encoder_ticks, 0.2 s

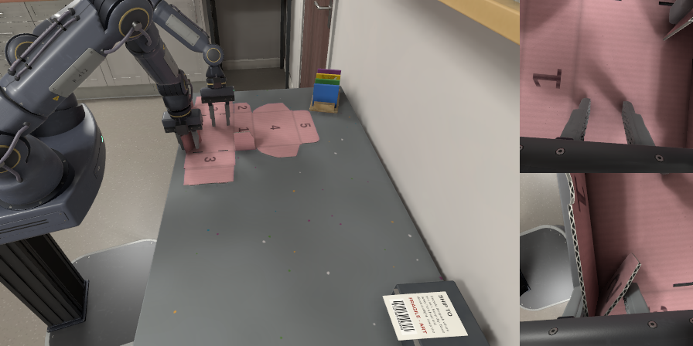R joints -21 64 12 98 -52 34 -2, 418 57 21, 5 8 -100, 97 -24 3, 34. L joints 17 62 18 78 -23 48 -94, 542 156 17, -7 -34 -94, -97 23 0, 39. Torso joints 576. Base. Camera 397 -809 629, 21 72 -66, 95 -30 -3
1807,2775,2188,3166,1458,2439,2023,34,2246,2749,2257,2939,1785,2594,981,39,576,0,0,2048

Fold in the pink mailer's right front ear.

1817,2793,2216,3131,1487,2471,1993,24,2250,2762,2251,2942,1779,2581,978,40,575,0,0,2048
